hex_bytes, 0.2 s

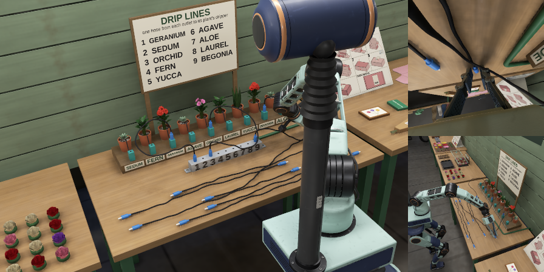R 400 959 1581, 56 71 42, -60 0 80, 22. Base. Camera 984, -4 52 85, 100 8 0

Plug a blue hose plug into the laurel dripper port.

811801816800800800D78800800800
